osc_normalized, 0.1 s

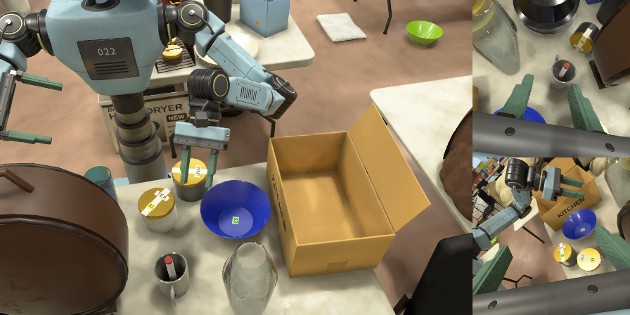R 421 -70 452, -1 92 -39, 91 -15 -39, 110. L 520 207 308, 65 -23 -73, -38 -92 -5, 47. Camera 1060 217 967, -67 10 -74, 14 99 0

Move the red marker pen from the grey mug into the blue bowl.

[0.000, 0.000, 0.000, 0.000, 0.000, 0.000, -1.00, 0.076, -0.086, -0.087, 0.005, 0.082, 0.005, 0.15]
